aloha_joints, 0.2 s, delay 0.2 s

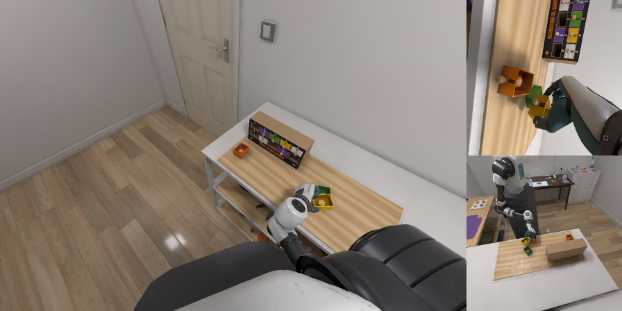R joints -26 8 110 -51 -68 19, 248 -416 82, -27 -72 -64, 94 -33 -3, 30, tips 15 15 124, 15 76 126, 7 44 65, -9 41 58, -21 41 53. Torso joints 449. Base. Camera 61 -27 745, 59 -19 -78, -31 -95 0
[-0.448, 0.137, 1.912, -0.894, -1.187, 0.332, 0.31, 0.015, 0.015, 0.124, 0.015, 0.076, 0.126, 0.007, 0.044, 0.065, -0.009, 0.041, 0.058, -0.021, 0.041, 0.053, 0.449, 0.000, 0.000, 0.000]

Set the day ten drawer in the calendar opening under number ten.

[-0.373, 0.169, 1.885, -0.724, -0.848, -0.024, 0.16, 0.016, 0.030, 0.122, 0.017, 0.061, 0.123, 0.007, 0.044, 0.063, -0.010, 0.042, 0.056, -0.021, 0.042, 0.050, 0.449, 0.000, 0.000, 0.000]
